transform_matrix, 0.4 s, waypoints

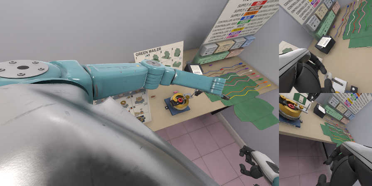R 340 -330 162, 0 0 -100, 98 20 0, 16, tips 16 25 107, 17 69 107, 6 43 74. L 574 -33 162, 3 1 -100, -95 -32 -3, 7, tips 18 -31 107, 18 -61 109, 6 -44 63. Base. Head 39 58. Camera 86 43 675, 41 33 -85, 63 -78 0
right matrix: -0.199 0.980 -0.001 0.340 0.980 0.199 -0.004 -0.330 -0.004 -0.002 -1.000 0.162; gripper: 0.016; thumb: 0.016 0.025 0.107; index: 0.017 0.069 0.107; middle: 0.006 0.043 0.074
left matrix: 0.325 -0.945 0.026 0.574 -0.946 -0.325 0.009 -0.033 0.000 -0.028 -1.000 0.162; gripper: 0.007; thumb: 0.018 -0.031 0.107; index: 0.018 -0.061 0.109; middle: 0.006 -0.044 0.063
base: 0.000 0.000 0.000
head: 0.681 1.017

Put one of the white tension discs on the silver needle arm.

right matrix: -0.199 0.980 -0.001 0.340 0.980 0.199 -0.004 -0.329 -0.004 -0.002 -1.000 0.162; index: 0.018 0.069 0.107
left matrix: 0.328 -0.944 0.024 0.574 -0.945 -0.328 0.009 -0.033 0.000 -0.025 -1.000 0.139; gripper: 0.000; thumb: 0.018 -0.035 0.104; index: 0.019 -0.055 0.105
